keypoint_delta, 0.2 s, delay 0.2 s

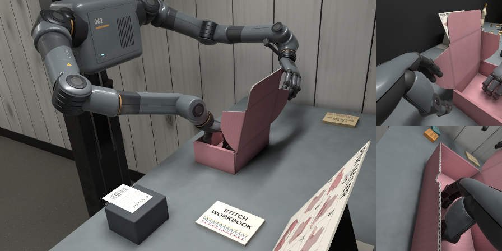R 56 608 1070, 1 100 0, 85 0 53, 55, tips 16 9 124, 26 79 125, 6 81 124, -16 84 121. L 282 456 1192, -51 80 -31, -38 12 92, 55, tips 17 -12 124, 27 -84 125, 6 -83 125, -16 -85 121. Base. Camera 627, -4 43 90, 100 8 0

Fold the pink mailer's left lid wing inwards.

R498516498495501498503500503t500502500i500503500m500502500r500499500 L542511510469465452506469462t500504500i500499500m500498500r500500500 B500500500
